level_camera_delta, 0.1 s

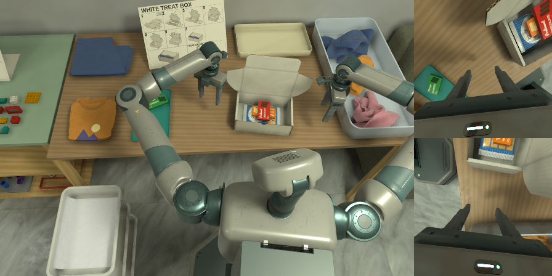R 521 1095 825, -1 100 0, 12 0 99, 76. L 25 1095 894, 1 100 0, 86 0 -51, 71. Base. Camera 1981, 1 85 53, 100 -1 0

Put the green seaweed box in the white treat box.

R500500500500500500500 L428501522501514501500 B500500500
